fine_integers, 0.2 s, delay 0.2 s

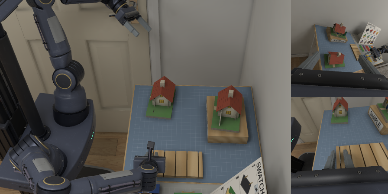R 469 -55 896, -11 79 -60, 99 14 0, 22. L 333 432 1094, 76 -43 -48, -22 -87 43, 110. Base. Camera 697 -864 2136, -19 65 -74, 97 22 -6
46932,-5538,89569,-15281,-17577,-7653,2176,33340,43185,109421,23391,-21,12063,11000,0,0,0

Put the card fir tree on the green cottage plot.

46641,-3999,87471,-15281,-17575,-7656,2176,33329,43188,109424,23385,-22,12072,11000,0,-19,0
